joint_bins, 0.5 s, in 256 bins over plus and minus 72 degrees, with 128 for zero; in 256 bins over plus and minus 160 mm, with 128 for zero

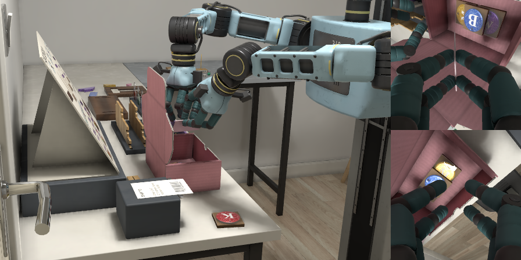R joints 100 24 -95 86 -80 87 21, 501 -58 141, 1 4 -100, -75 -66 -3, 20, tips 19 -18 130, 19 18 130, -19 18 130, -19 -18 130. L joints 106 53 -106 110 -73 42 147, 514 72 169, 29 -61 -74, -1 77 -64, 0, tips 19 5 131, 19 -7 131, -19 -6 130, -19 7 130. Torso joints 630. Base. Camera 852 1167 508, -29 -91 -30, -96 29 3

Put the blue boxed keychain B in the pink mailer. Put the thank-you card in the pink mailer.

129 137 137 124 130 137 45 25 128 129 129 128 129 129 128 129 129 128 127 129 120 111 118 121 109 111 145 0 128 129 129 128 128 128 128 128 128 128 128 128 128 128 128 128
